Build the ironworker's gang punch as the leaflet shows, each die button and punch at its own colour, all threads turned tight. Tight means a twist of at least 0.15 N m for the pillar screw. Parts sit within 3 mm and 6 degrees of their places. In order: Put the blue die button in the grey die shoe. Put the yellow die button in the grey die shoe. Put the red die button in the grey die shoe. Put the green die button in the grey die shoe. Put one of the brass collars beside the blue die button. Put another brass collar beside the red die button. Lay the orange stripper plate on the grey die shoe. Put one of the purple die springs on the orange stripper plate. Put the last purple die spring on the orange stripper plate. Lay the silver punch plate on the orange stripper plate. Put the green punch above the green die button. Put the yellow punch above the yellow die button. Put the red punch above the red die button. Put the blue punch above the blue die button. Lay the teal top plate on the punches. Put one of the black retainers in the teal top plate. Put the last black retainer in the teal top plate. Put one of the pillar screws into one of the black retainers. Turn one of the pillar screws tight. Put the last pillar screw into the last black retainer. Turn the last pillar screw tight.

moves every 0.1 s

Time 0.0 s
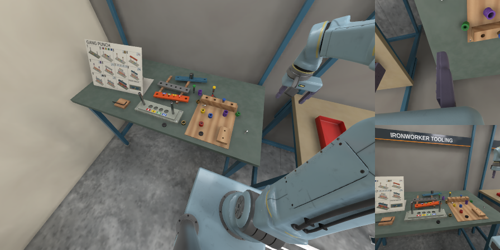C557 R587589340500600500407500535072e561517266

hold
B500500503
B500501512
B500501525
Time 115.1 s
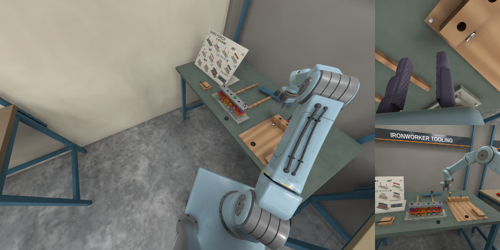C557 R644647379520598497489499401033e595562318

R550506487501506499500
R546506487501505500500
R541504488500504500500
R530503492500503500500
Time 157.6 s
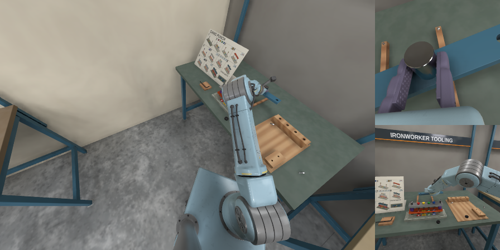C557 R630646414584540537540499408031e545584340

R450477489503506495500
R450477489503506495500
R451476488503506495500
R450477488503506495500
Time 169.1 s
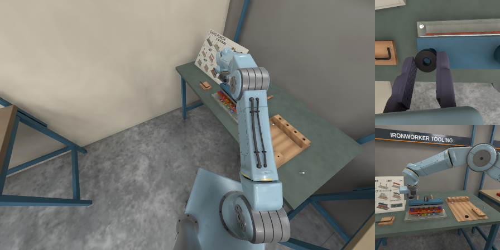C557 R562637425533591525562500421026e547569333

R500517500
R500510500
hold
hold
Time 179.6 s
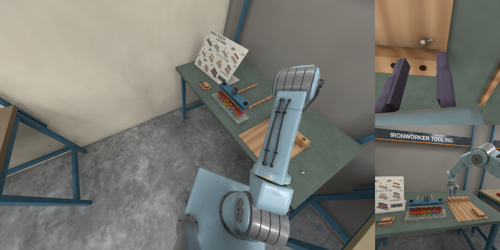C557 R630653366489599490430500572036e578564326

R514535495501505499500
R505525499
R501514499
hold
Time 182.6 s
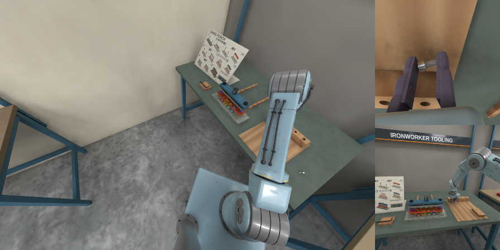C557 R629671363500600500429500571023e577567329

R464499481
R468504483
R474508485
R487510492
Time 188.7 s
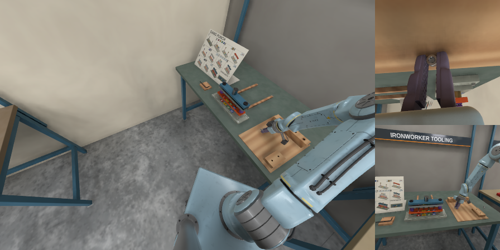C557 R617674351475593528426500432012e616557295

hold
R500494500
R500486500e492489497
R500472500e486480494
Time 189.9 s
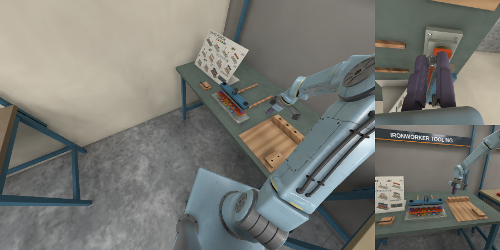C557 R607638361486598511439500420011e588537296

R478493526492488488500
R477493526492488488500
R477493526492488488500
R478494526493488487500
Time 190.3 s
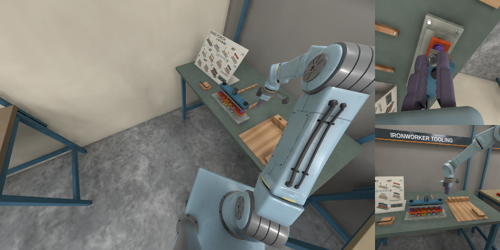C557 R597635372504600498455500411011e575540306

R478493526494488487500
R478493526495488487500
R479492526496488486500
R478492527496487486500
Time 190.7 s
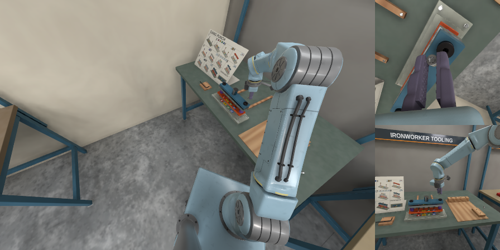C557 R587631384525596494472501404011e563544315

R477492528496487486500
R478492528497488485500
R478491527498488485500
R478491527498488486500
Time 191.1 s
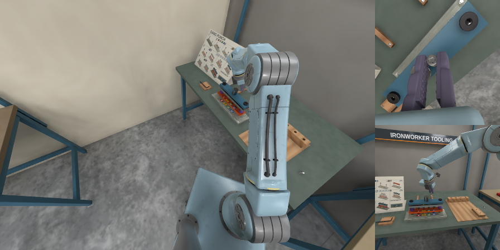C557 R579628394545589495488501401011e550551322

R478492528499488486500
R478492529500488485500
R477491529501488485500
R478491528501488485500
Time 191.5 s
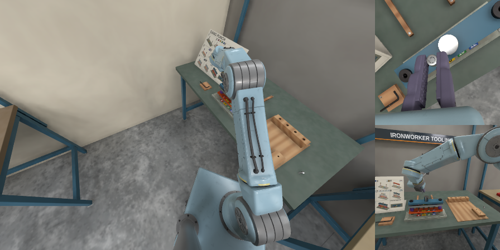C557 R567623409565576507509501400011e538559327

R478491529501488486500
R477493530502487486500
R478499528503488486500
R481516523503490488500
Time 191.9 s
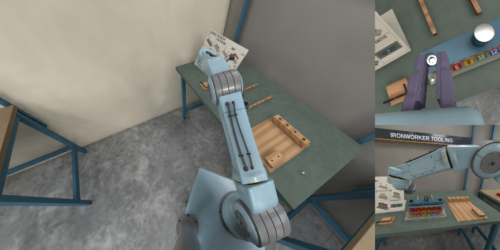C557 R557622421577560522527500404011e527570331

R487531517503493492500
R494530509502496496500
R498519502
R500509499
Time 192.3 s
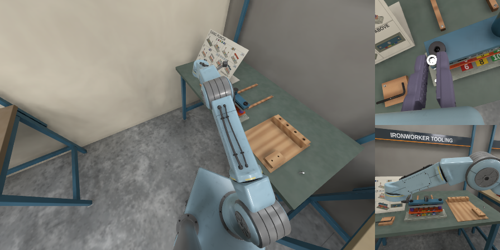C557 R555633424579555527532501405011e523578334

hold
R500501500
hold
R501500500
R505502501
R509504503
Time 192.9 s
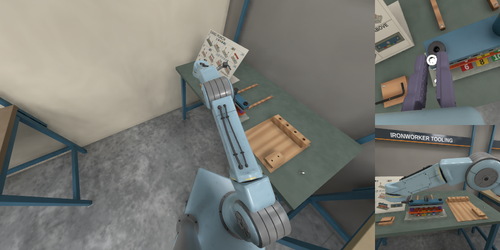C557 R556633424579555527532501405011e524579334

R514506504499500500500
R515508504
R510508503
R503507501
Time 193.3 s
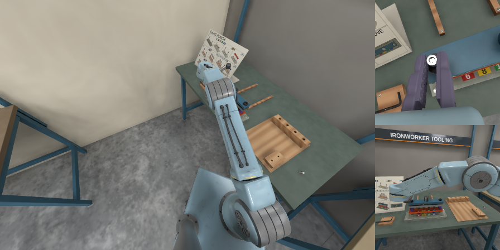C557 R561637426579556526532500405011e527581336

R500506500
R500506500
R500506500
R500506500
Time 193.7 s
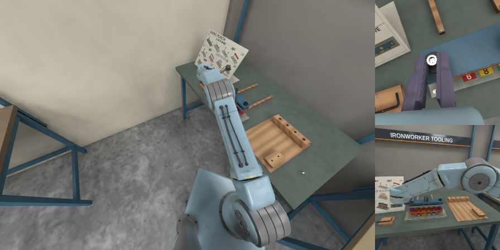C557 R561639426579555526532500405011e527583336

hold
hold
R499503500500500501512
hold
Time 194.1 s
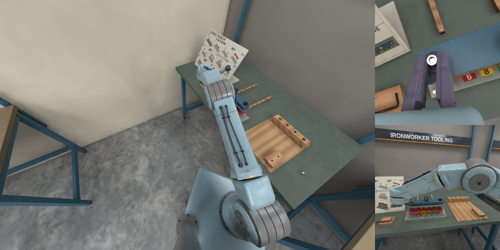C557 R561640426579555527532500405012e527583337

hold
hold
R500502499
R501502498
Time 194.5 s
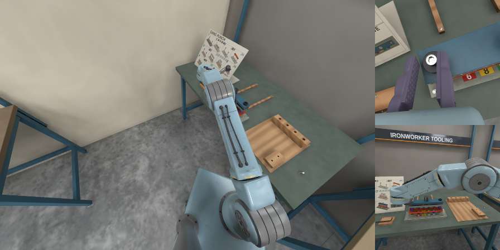C557 R561640426579556527532500405024e527583336

R502502498497495506500
R502502499494485515500
R502502500490479522500
R502503501487477523500
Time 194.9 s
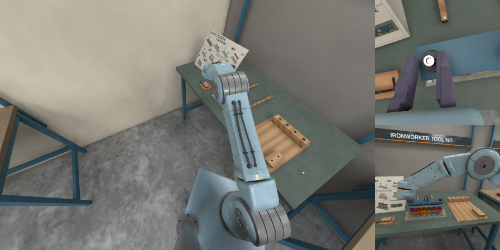C557 R562640426565568533545500411024e536571334

R501503502486475522500
R501502501487480521500
R500502500487489519500
R499502500488497516500
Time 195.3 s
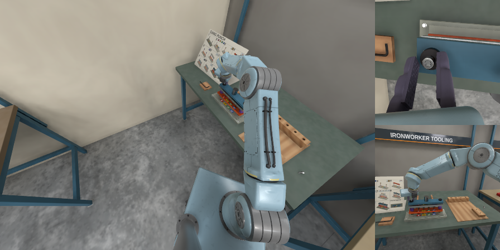C557 R562641426527592530571503429024e556569333

R499502500488499515500
R500502500487499514500
R500501499487500514500
R499501499490495511496
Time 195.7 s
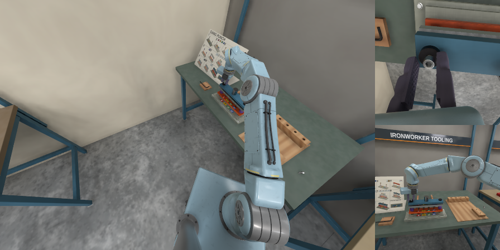C557 R562641425506599512571504429024e562581338

R501501500495485505500
R500500501499483501500
R500500501500491500500
hold
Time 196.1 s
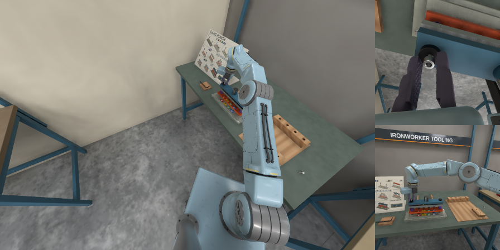C557 R562641426499600508582505443020e563587340

hold
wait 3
R499499501500500499480
R498499502499502499500
R497499501499516501500
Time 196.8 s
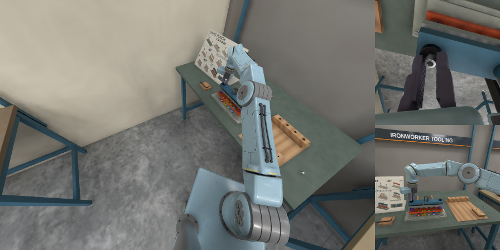C557 R561641426500600507581504442012e561589341

R499500499499531502500
R499500499500541502500
R499500499500546503500
R498500499500548503500e493499500
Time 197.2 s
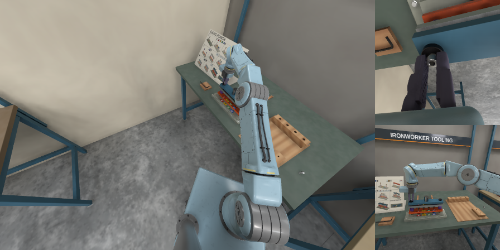C557 R561641426501600506536505407011e560589341

R498500499500549503500
R498500500500550503500
R498500500500549503500
R499500500501549503500
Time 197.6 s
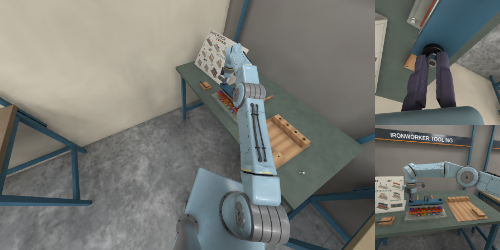C557 R559640426500600506464505407011e557589341

R499500501501549503500
R499500501501550503500
R499500501501549503500
R499500501501549504500
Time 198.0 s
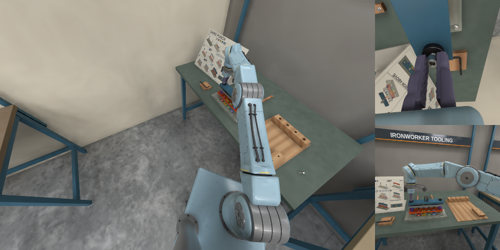C557 R559640426500600507414504449011e556588341

R500500501501549504500
R500500501502549504500
R501500501502548504500
R501500501501548505500
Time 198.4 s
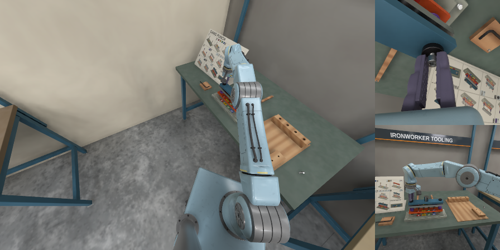C557 R559640428501599510404498530011e554587341

R501500501501549506500
R502500501502549506500
R502500501502550507500
R502500500501552507500
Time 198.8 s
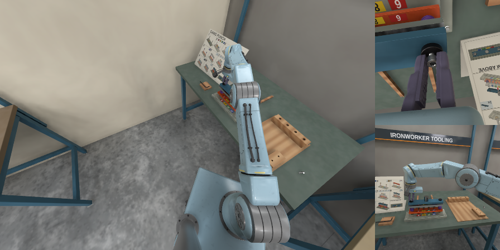C557 R559640428501599512451490586011e553588341

R503500500501552507500
R503500500501551507500
R503500499501550507500
R503500499500551506500
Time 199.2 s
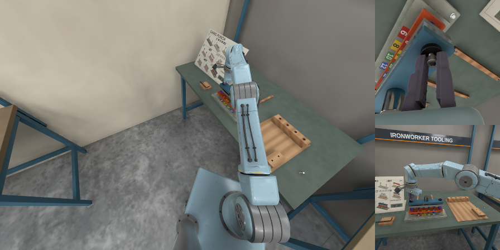C557 R560640428501599512527488596011e552588341

R503500498500551506500
R502500498500551506500
R502500498500550506500
R502500498499544505500
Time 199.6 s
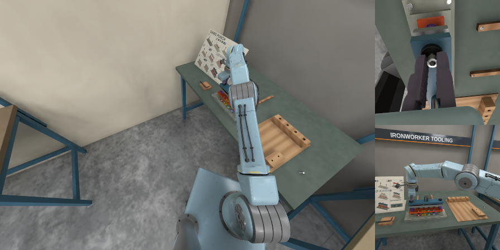C557 R561640428501599511581493558011e551589341

R502500498499537504510
R503500499500521502508
R503499500500502500500
R501499502500483498500
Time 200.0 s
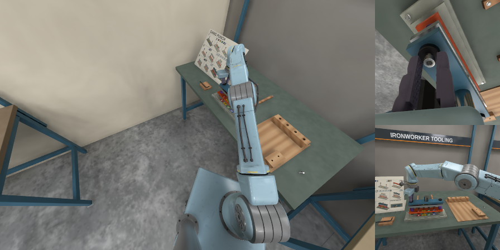C557 R562640427501600510598498518019e552589342

R499500503501467497500
R498500503501457496500
R498499503501451494500
R497500503500449494500
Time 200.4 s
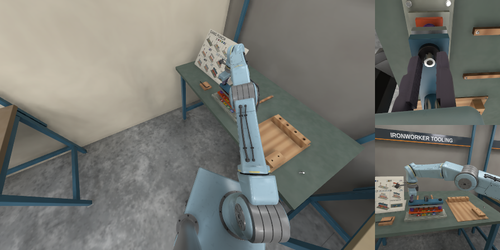C557 R562640429501599512569491572020e553590342

R496500502500450494500
R497500502500450494500
R496500500500449494500
R496501500499449494500
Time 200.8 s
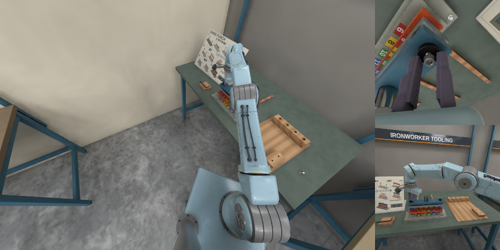C557 R560640430501599512508488599020e553591342

R495500499499449494500
R496500498499448494500
R497500497499450494500
R497500497498449494500
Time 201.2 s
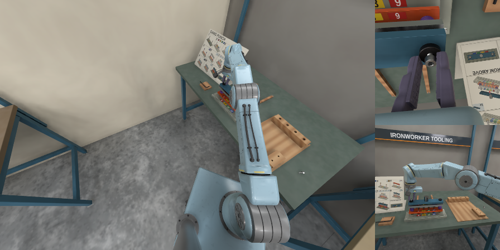C557 R558640429500599511428492569020e553589342

R498501497498449494500
R499501496498449495500
R499500495498449496500
R500500496498450496500
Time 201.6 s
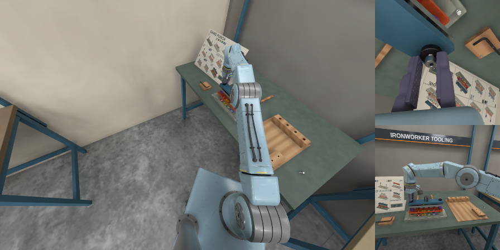C557 R558640427500600509400500509020e554588341

R501500497499451496500
R501500497499451496500
R502500497499452496500
R503500497499450497500
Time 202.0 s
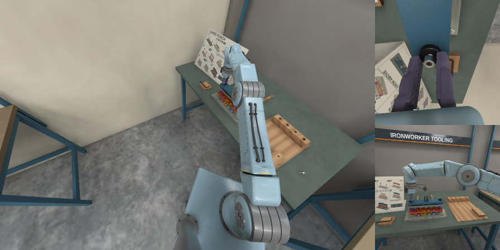C557 R558640425501600507428505431020e556586341

R504500498499451497500
R504500498499452497500
R503500499499452497500
R504500500500452497500
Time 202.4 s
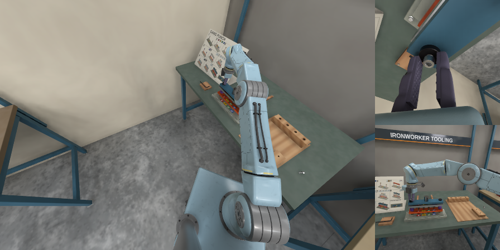C557 R560640425501600506495506400020e558586340

R504501501500450497500
R504500501500447497500e515505500
R503500502500451497500e516507500
R504499503501455498500
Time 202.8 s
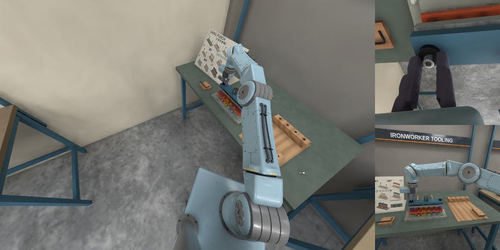C557 R561641425501600506556504418020e563588340

R502499502501471498500
R500500501500487499500
R500500500500497500500
hold
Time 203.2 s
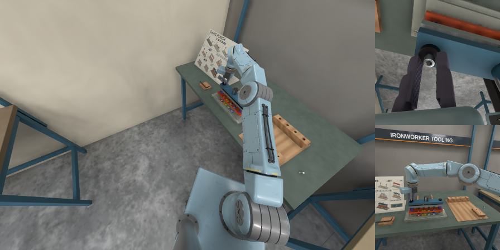C557 R562641426501600507583503444020e564588340

hold
R500500500500501500480
R499500501
R497500501500502500500
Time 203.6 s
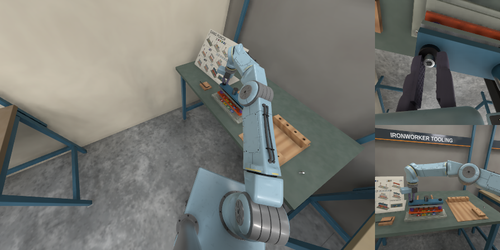C557 R562640426501600507582504443016e563589341

R498501500499516501500
R499501499499532502500
R499501498499543503500
R498501498500550503500e490494501
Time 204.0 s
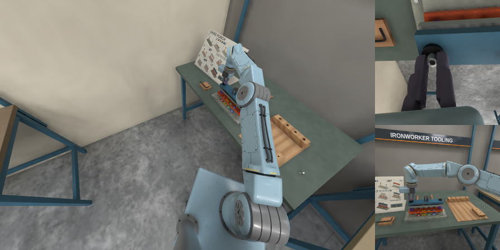C557 R561640426500600506552505415011e562589341

R498501499500552503500e484495500
R498501499500552503500
R498500500500551503500
R498500500500549503500
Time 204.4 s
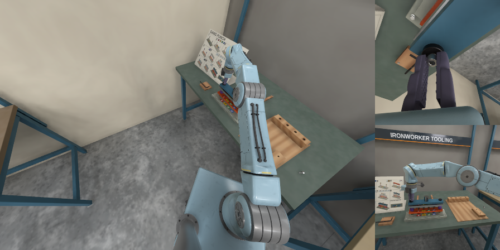C557 R560641426500600506487506401011e557588341

R498500500500549503500
R498500501501550503500
R499500501501550503500
R499500501501549503500
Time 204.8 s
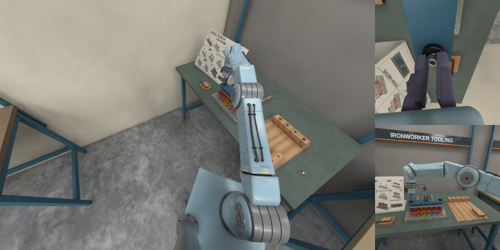C557 R559641426500600507417504444011e555588341

R499500501501548504500
R500500501502549504500
R500500502501549504500
R501500501501548505500
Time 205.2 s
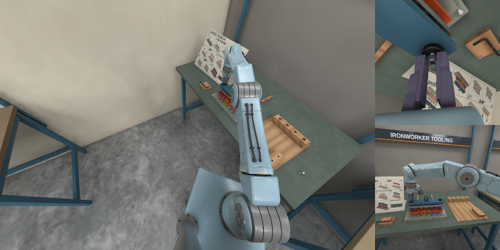C557 R559641427501600509401500514011e554588341

R501500502502549505500
R501500501502549506500
R502500501501550506500
R502500501501551507500
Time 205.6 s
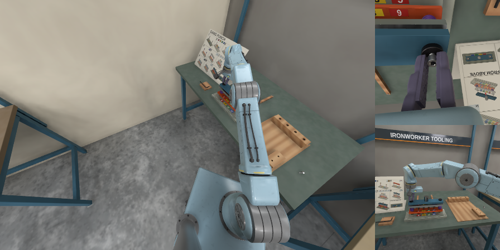C557 R559641428501599511430493571011e553588341

R502500501501552507500
R503500500501552506500
R503500500501550506500
R503500499501551507500
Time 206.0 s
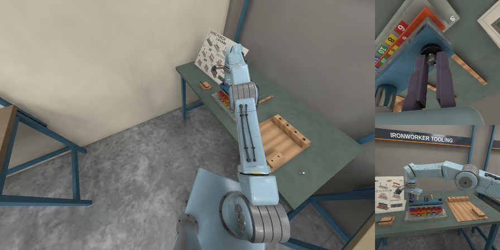C557 R560641428501599511512488599011e552589341

R503500499501550507500
R503500498500551506500
R502500498499552506500
R502500498499549505500
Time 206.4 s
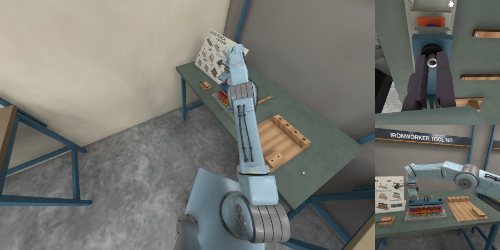C557 R561641428501599511578493562011e551590342

R502500498500543504500
R502500498500533503510
R503499499500518502508
R503498501500499500500
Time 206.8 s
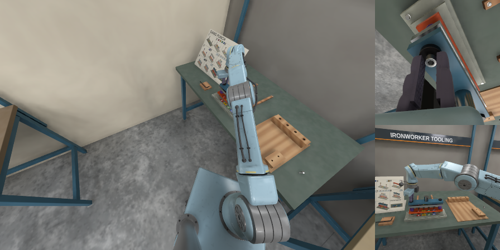C557 R562641427501600510598497518020e550589342

R501499502500479498500
R499501503500465497500
R498500503501455495500
R497500503501451495500
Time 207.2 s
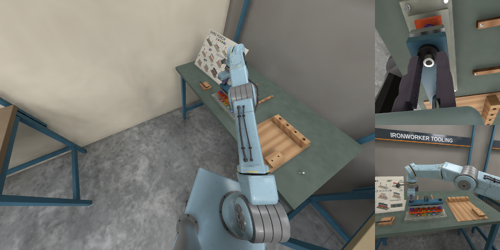C557 R562641428501599510585494553019e552591342

R496499502500449494500
R497500502500450494500
R496500501500449494500
R496500500500449494500
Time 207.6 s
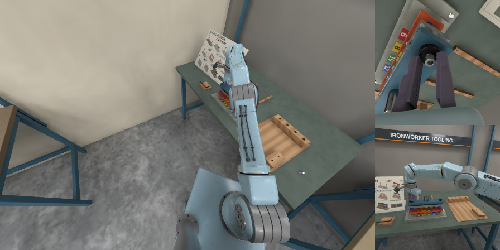C557 R560640429501599512513488598019e553591342

R496500500499450494500
R496500499499449494500
R497501498499449494500
R497500497499448494500
